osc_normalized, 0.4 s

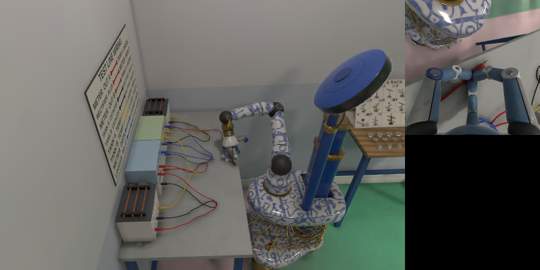R 308 -60 7, -14 50 -85, 71 66 26, 5, tips 0 -10 133, 8 4 130, -10 6 132. Base. Camera 459 1096 1134, 1 -78 -63, -100 1 -3

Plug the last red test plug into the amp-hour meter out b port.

[0.000, 0.001, 0.113, 0.000, 0.000, 0.000, 1.00, 0.000, 0.000, 0.000, -0.020, -0.008, -0.011, 0.011, -0.006, -0.001, 0.000, 0.000, 0.000]
